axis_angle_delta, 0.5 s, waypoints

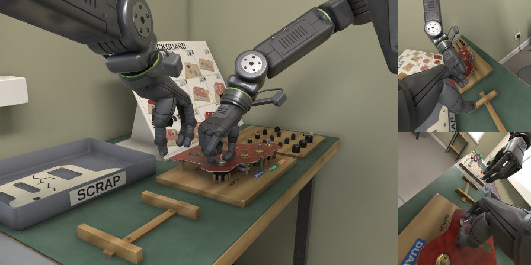R 434 40 30, -1 5 -100, -20 98 6, 9, tips 13 23 90, 15 54 91, 6 36 61, -9 33 54, -19 33 49. L 384 177 108, 0 0 -100, -38 92 0, 40, tips 13 -13 104, 20 -66 105, 6 -65 105, -8 -34 56, -18 -33 50. Base. Camera -68 461 273, 78 -57 -26, -59 -81 1

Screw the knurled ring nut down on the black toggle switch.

right position: -0.2 0.3 0.0; rotation: 0.02 0.02 1.00 47.4; gripper: 0.6; thumb: 0.1 0.4 0.0; index: 0.0 -0.2 -0.1; middle: 0.0 0.0 0.0; ring: 0.0 0.1 0.1; little: 0.0 0.0 0.0
left position: 0.0 0.2 0.0; gripper: 3.9; thumb: 0.0 0.0 0.0; index: 0.0 0.1 0.0; middle: 0.0 -0.1 0.0; ring: -0.1 0.0 0.0; little: 0.0 0.0 0.0
base: 0.0 0.0 0.0
